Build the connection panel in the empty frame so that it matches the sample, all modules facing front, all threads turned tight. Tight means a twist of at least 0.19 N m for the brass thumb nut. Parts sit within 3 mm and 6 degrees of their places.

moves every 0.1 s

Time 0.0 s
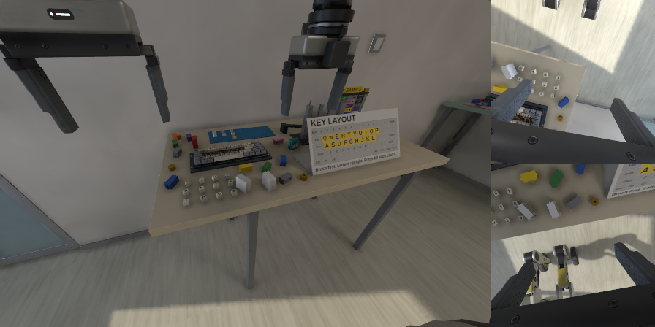C535 R535527342500600500594500533110e589486296 L455521308500600500405500467110e411480252 E481535

hold
R500498500 L500498500
R500494500e500494500 L500494500e500494500
R500489500e500488500 L500488500e500488500
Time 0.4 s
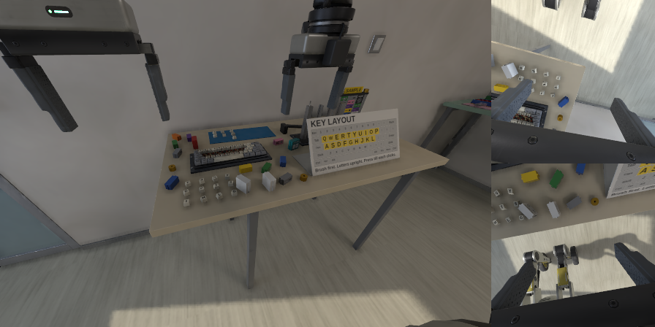C535 R535526342500600500595500533110e588487296 L455520308500600500405500467110e411481252 E481535

R500483500e500482500 L500483500e500482500
R500479500e500480500 L500479500e500480500
R500474500e499478500 L500475500e501478500
R500475500e499478500 L500475500e501478500
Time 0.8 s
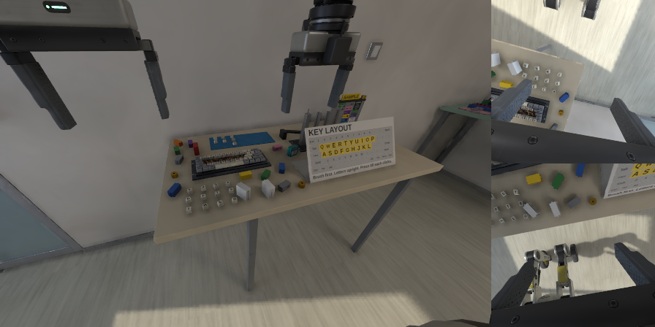C535 R535525342500600500595500533110e588487296 L455519308500600500406500467110e411481252 E481535

R500478500e499478500 L500478500e501478500
R500480500e500479500 L500480500e500479500
R500479500e500479500 L500479500e500479500
R500479500e500479500 L500479500e500479500
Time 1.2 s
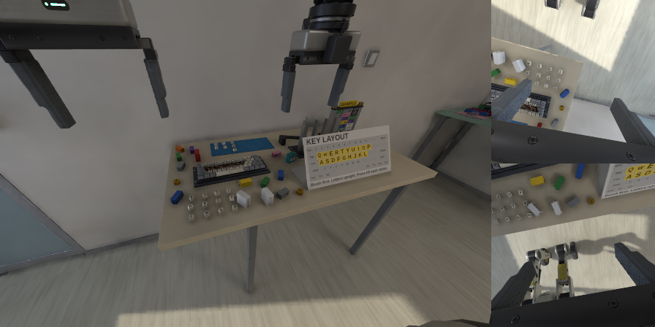C535 R535525342500600500595500533110e588487296 L455519308500600500405500467110e411480252 E481535

R500479500e500479500 L500479500e500479500
R500479500e500479500 L500479500e500479500
R500480500e500480500 L500480500e500480500
R500480500e500480500 L500480500e500480500
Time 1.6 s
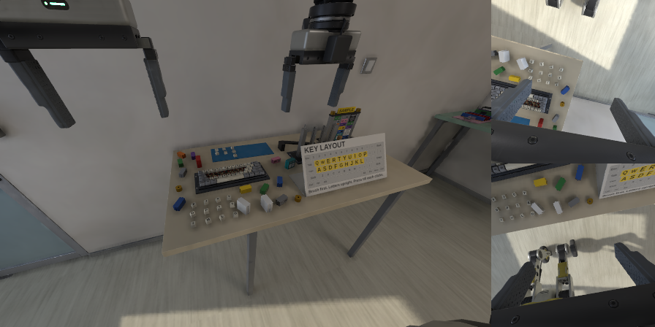C535 R535525342500600500595500533110e588487296 L455519308500600500405500467110e411480252 E481535

R500480500e500480500 L500480500e500480500
R500480500e500480500 L500480500e500480500
R500480500e500480500 L500481500e500480500
R500481500e500480500 L500481500e500480500
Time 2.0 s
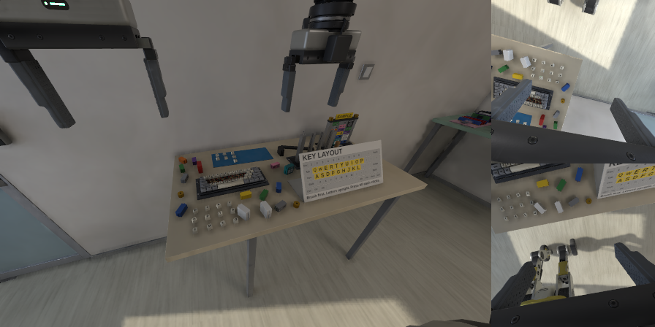C535 R535525342500600500595500533110e588486296 L455519308500600500405500467110e411479252 E481535

R500481500e500480500 L500481500e500480500
R500481500e501481500 L500481500e499480500
R500483500e501481501 L500483500e499481501
R500488500e502484501 L500488500e498483501
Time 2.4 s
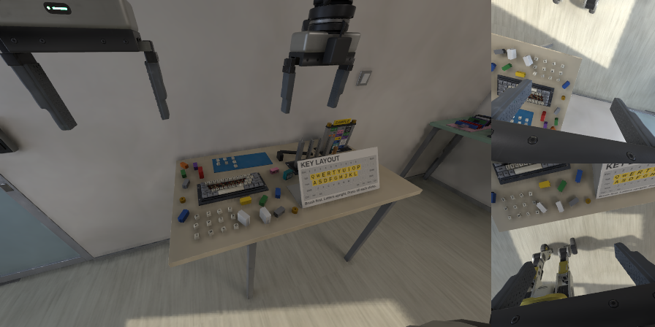C535 R535526342500600500595500533110e588487296 L455520308500600500405500467110e411481252 E481535

R500494500e501491500 L500494500
hold
hold
hold
hold
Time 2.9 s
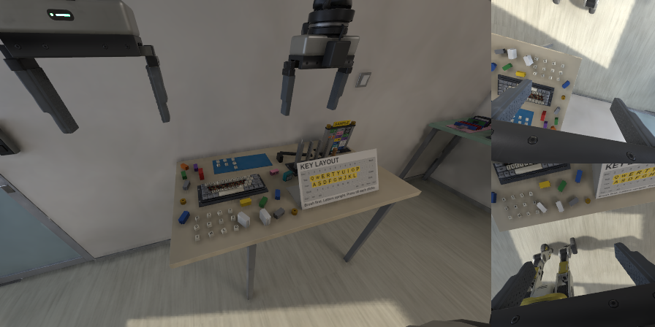C535 R535527342500600500595500533110e589486296 L455521308500600500405500467110e411480252 E481535

R500500500500501500500 L500500500500500500460
R502504498500504500500e505505502 L495505498500500500460
R506509496500509500500e510510502 L489513496500500500460
R511515494500517500500 L480525494500500500466
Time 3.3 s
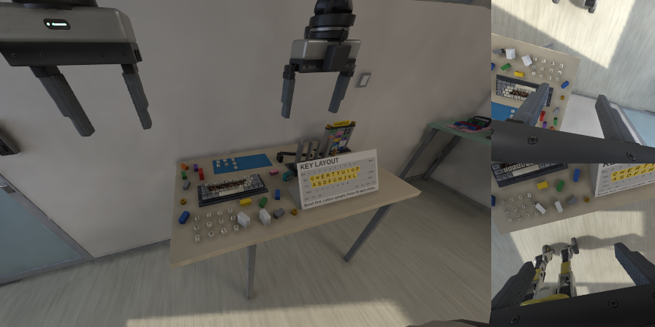C535 R536529341500600500596500526110e591489296 L453524307500600500405500467055e408481251 E481535

R514521492500524500500e520516496 L472535492
R518526489500530500500e524521495 L465543490
R521531487500534500500e527527494 L462548488
R523532486500536500500e527529492 L460550487
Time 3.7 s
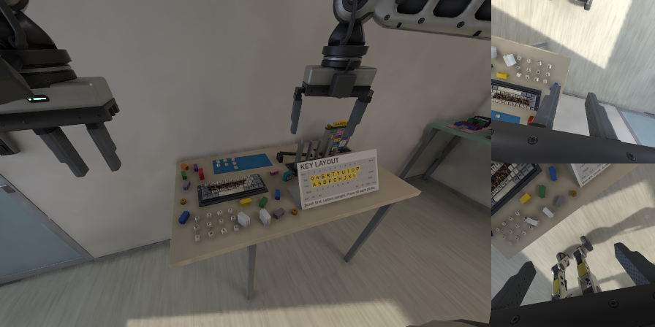C535 R542538337500600500600500491110e601497294 L441539304500600500405500467035e395489245 E481535

R523533486500537500500e526532491 L460550487
R522533487500537500500e524533490 L460550487
R522533487499537500500 L460550487
R522532487499537500500 L460550488
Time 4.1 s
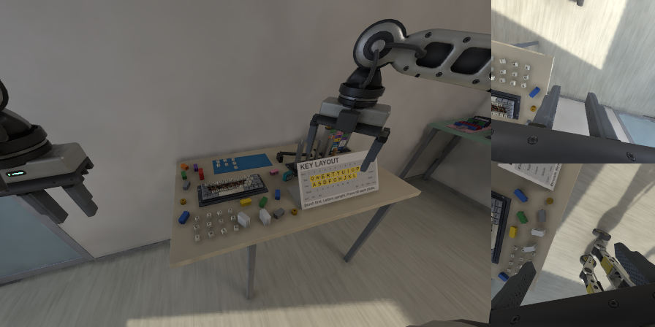C535 R553554331500600500576500435110e611511290 L421563297500600500405500467035e383501236 E481535

R522532486500537500500 L460550488e482528479
R523533486500537500500 L460550487e484531479
R522532487500536500500 L460550487e486533479
R520529488500532499500 L460550488e488534479
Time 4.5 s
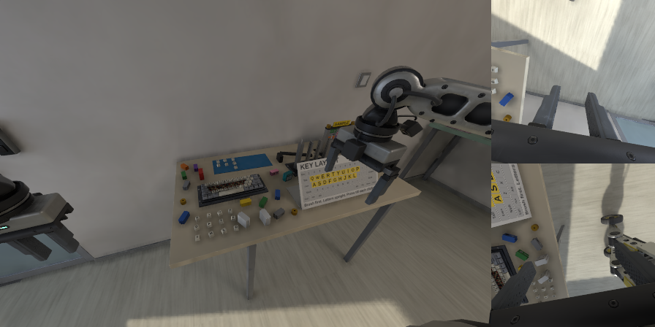C535 R563568325499600500531501405110e619526281 L404585292500600500405500467035e375515227 E481535

R516524490499527499500 L460549488e491530480
R512517493499520500500 L463545489
R508511495500513500500e504509490 L468539490e497520488
R504505498500506500500 L477528493
